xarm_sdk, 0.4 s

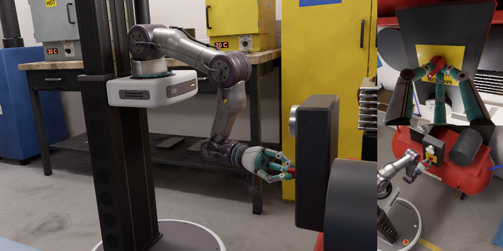R 503 -91 664, 97 -20 -9, 22 83 51, 5, tips 0 -17 123, 6 3 123, -3 2 123. Camera 687 -909 998, -48 84 -25, 88 47 -7
arm.set_servo_cartesian([503.3, -91.4, 663.9, 100.6, 59.1, 87.4])
arm.set_gripper_position(34)
arm.move_thumb(0.0, -17.4, 123.0)
arm.move_index(5.8, 3.4, 123.3)
arm.move_middle(-2.6, 1.5, 122.7)

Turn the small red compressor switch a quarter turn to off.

arm.set_servo_cartesian([502.7, -91.5, 660.1, 235.6, 80.1, 224.2])
arm.set_gripper_position(67)
arm.move_thumb(0.0, -3.0, 116.1)
arm.move_index(-12.2, -6.6, 109.6)
arm.move_middle(15.3, -8.8, 108.3)
